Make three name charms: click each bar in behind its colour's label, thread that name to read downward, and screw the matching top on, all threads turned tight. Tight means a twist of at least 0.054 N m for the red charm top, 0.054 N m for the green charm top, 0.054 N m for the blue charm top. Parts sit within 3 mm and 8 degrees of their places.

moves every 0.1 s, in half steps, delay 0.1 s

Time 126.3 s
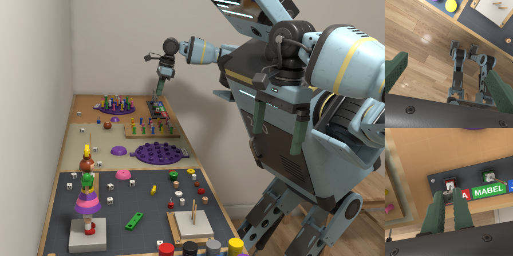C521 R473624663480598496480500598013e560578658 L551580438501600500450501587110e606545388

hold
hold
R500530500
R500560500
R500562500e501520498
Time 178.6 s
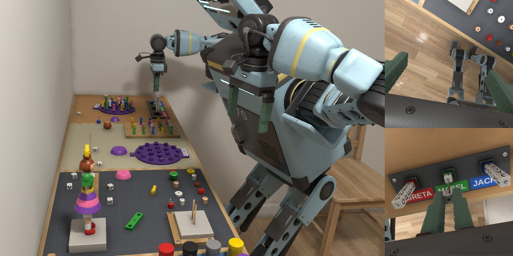C521 R469624682501600500481501598013e545567686 L539580466501600500450501587110e594545416

R500500500
hold
R500506500
R500530500
R500556500
R500560500e499518502
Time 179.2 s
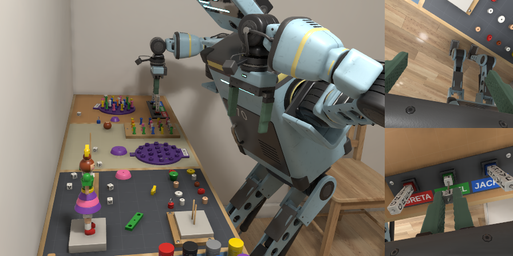C521 R469631682501600500481500598013e545568686 L539580466501600500450501587110e594545416

R498550499
R500530500
R500510500500500500515
hold
hold
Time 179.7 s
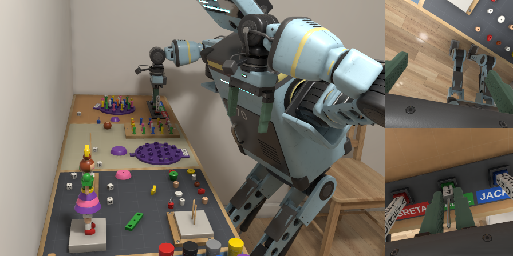C521 R469638682501600500481501598028e544570687 L539580466501600500450501587110e594545416

hold
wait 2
R500468500
R499434502
R494418505500502503500e501486498
R480420510499508504500e494492501
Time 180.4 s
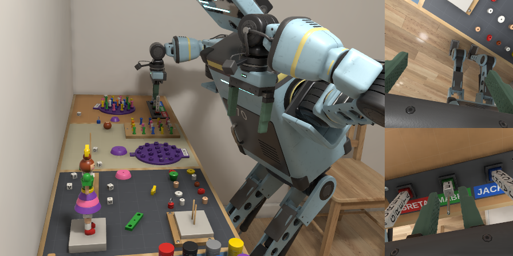C521 R469629683501600500481500598028e545567686 L539580466501600500450501587110e594545416

R452442523498518509500e466498504
R425470535499526512500e449502506
R411490542499530514500e439506506
R410498544501530516500e439508503
R409502546501530516500e439508501
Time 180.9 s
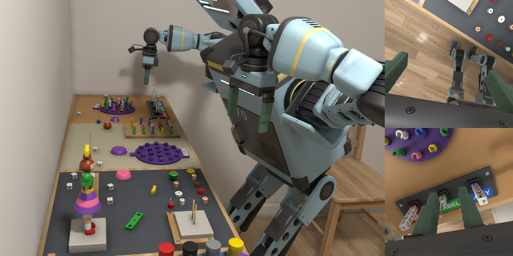C521 R452618691491600499501501600028e532568688 L539580466501600500450501587110e594545416

R409506546502530517500e436508498
R410512547505530516500e435508495
R412518545505530516500
R412522545505532516500
R414528545506532515500
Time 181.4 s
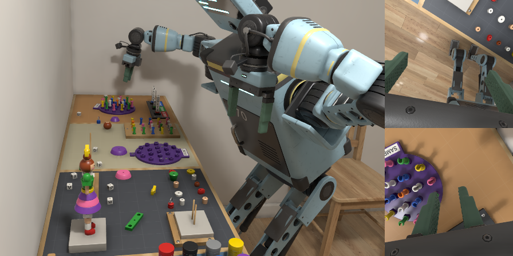C521 R428620703477597506529501596028e514570686 L539580466501600500450501587110e594545416

R420536544507530513500
R429542539507528513500
R448544531509522512500
R468540521505516509500
R484526511504510505500
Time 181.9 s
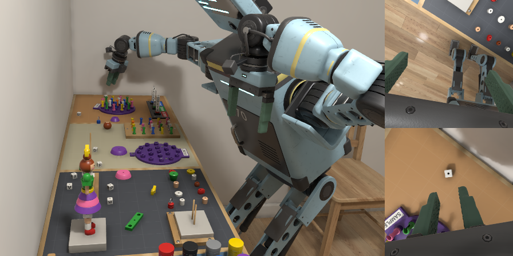C521 R410630713470594518552500586028e500572682 L539580466501600500450501587110e594545416

hold
hold
hold
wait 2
R501502498
hold
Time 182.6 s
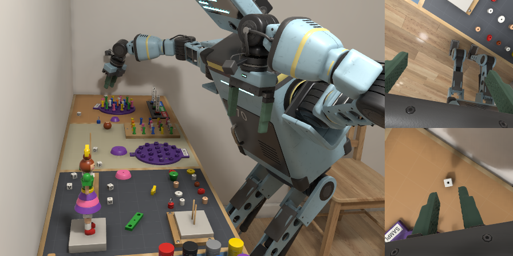C521 R409633714469593520554500584028e499572681 L539580466501600500450501587110e594545416

hold
hold
R494520505
R485542509
R480550510500502500500
R484548511
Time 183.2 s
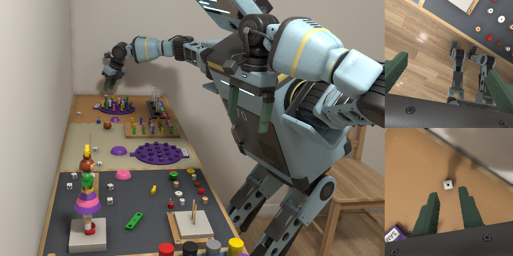C521 R407638715469593520555500584028e494573679 L539580466501600500450501587110e594545416

R488536509
R492524507
R496512502
hold
R500500500
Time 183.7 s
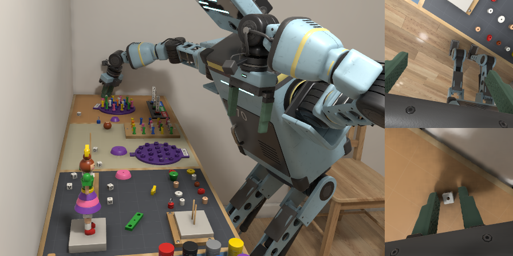C521 R405646717469593521555500583028e490575677 L539580466501600500450501587110e594545416

R500500500500500500479
hold
hold
hold
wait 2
R508466496500504500500
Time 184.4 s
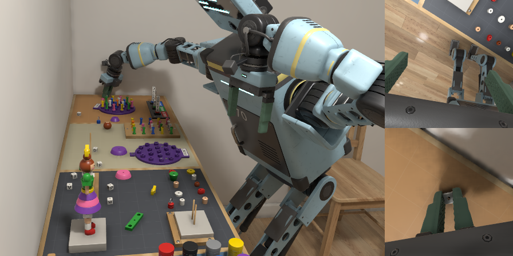C521 R405646717469593521555500583013e490575677 L539580466501600500450501587110e594545416

R519432489500510500500
R540416481500520500500e561486529
R556418473500528500500e573490529
R573432465500530500500
R585448460500530500500
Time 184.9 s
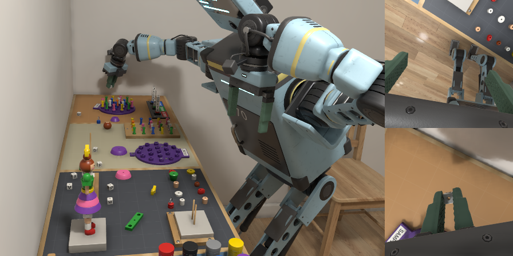C521 R414628711473593525568500573013e507571684 L539580466501600500450501587110e594545416

R593460456500532500500
R595468453498532499500
R596476451498530499500e569492508
R598484449498530499500e568494504
R599488448498532499500e567496502
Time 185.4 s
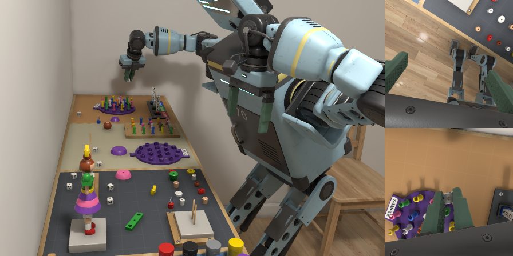C521 R439618699480592533586500551013e528568688 L539580466501600500450501587110e594545416

R601492449497532498500
R601498449497530498500
R594504451498528499500
R572514462498524499500e541504494
R548522474498516496500
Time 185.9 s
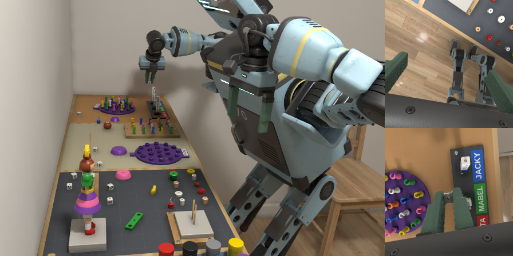C521 R465617686490593537597501525013e545567686 L539580466501600500450501587110e594545416

R523518487497508498500
R506508495498502499500
hold
hold
R500506500
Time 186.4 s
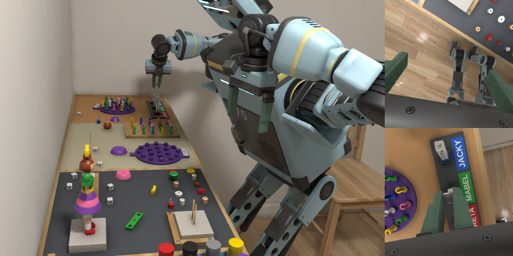C521 R469619683493593536598500520013e546567686 L539580466501600500450501587110e594545416

R500512500
R500514500
R501514498
R498514499
R500514500
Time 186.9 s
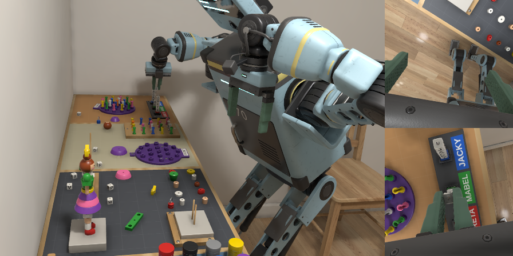C521 R469622683493593536598499520013e546567686 L539580466501600500450501587110e594545416

R500508500
hold
hold
hold
R500524500
R500544500
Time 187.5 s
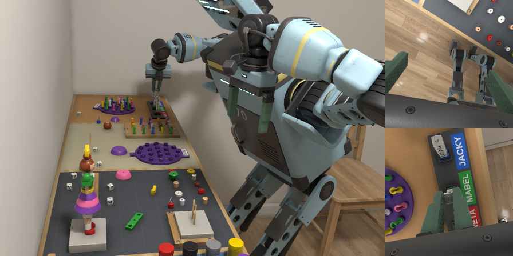C521 R469624683493593536598500520013e546568686 L539580466501600500450501587110e594545416

R500546500e496514502
R500536500
R500520500
R500508500500500500515
hold
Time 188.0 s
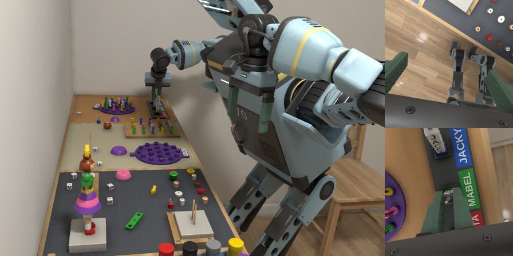C521 R469634683493593536598499520015e545569687 L539580466501600500450501587110e594545416

hold
hold
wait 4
R502500501
hold
hold
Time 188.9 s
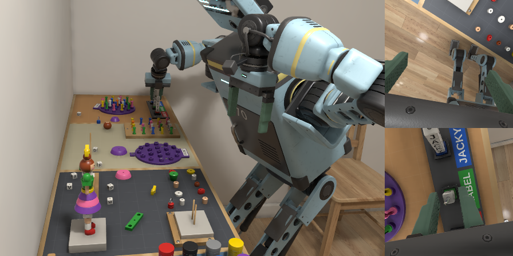C521 R469634683493593536598499520028e545569686 L539580466501600500450501587110e594545416

hold
R500464500
R495430496500498500495
R480428474499490502500e490496503
R462444448496480502500
R447466425496470502500
